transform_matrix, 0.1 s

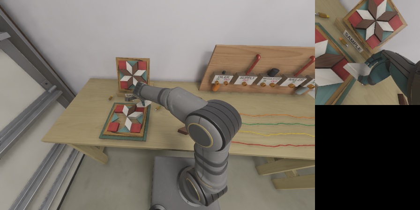R 460 271 962, 0 0 -100, 100 6 0, 35, tips 13 15 104, 18 63 106, 3 63 105. Base. Camera 17 163 1459, 65 3 -76, 5 -100 0
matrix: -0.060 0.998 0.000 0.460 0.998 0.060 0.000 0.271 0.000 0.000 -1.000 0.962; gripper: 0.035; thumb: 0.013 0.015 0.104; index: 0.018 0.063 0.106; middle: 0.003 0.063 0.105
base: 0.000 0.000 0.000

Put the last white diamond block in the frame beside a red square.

matrix: -0.034 0.999 0.001 0.418 0.999 0.034 -0.001 0.333 -0.001 0.000 -1.000 0.963; gripper: 0.021; thumb: 0.014 0.028 0.102; index: 0.018 0.054 0.103; middle: 0.003 0.058 0.104
